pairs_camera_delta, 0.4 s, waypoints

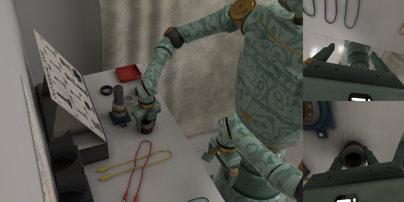R -23 103 1433, -2 73 68, 86 -33 39, 59. L 231 234 1162, -2 73 68, -40 -63 67, 110. Base. Camera 1874, 2 -73 -68

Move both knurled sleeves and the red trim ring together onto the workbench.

R: position x=+0 y=-1 z=+0 rotation rx=-0.1 ry=+0.0 rz=+0.2 grip=+21 | L: position x=+0 y=+0 z=+0 | base forward=+0 left=+0 turn_left=+0.0
